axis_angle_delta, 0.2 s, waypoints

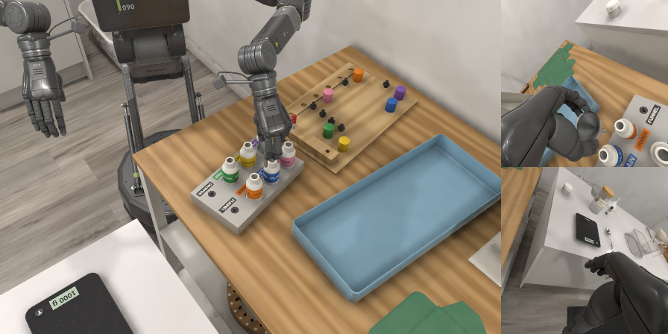R 519 -221 316, 0 0 -100, 100 0 0, 96, tips 15 -12 123, 21 106 124, 4 106 125, -13 107 122, -28 104 102. L 646 254 224, 0 0 -100, -99 -16 0, 44, tips 15 -16 124, 24 -75 126, 7 -74 125, -10 -41 58, -21 -41 52. Base. Camera 1396 43 1081, -62 14 -77, 22 98 0

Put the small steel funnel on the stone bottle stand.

right position: 0.0 0.0 0.0
left position: 2.6 -5.4 -1.2; rotation: -0.03 -0.16 -0.99 2.9; gripper: 2.9; thumb: 0.1 -0.8 -0.1; index: -0.1 0.5 -0.1; middle: 0.0 0.4 -0.1; ring: 0.0 0.0 0.0; little: 0.0 0.1 0.1
base: 0.0 0.0 0.0
